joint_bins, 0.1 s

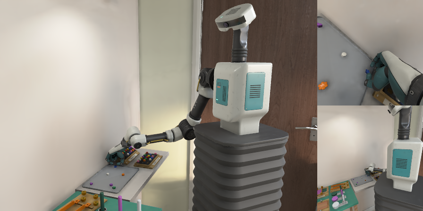R joints 3 24 83 1 -54 38, 459 -452 835, 3 -2 -100, 84 -54 4, 12, tips 17 28 106, 17 66 108, 6 43 74, -10 40 66, -21 39 59. Torso joints 453. Base. Camera 693 866 1445, -35 -92 -19, -93 36 0

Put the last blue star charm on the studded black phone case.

128 126 126 126 129 128 30 128 128 128 128 128 128 128 128 128 128 128 128 128 128 128 128 128 128 128
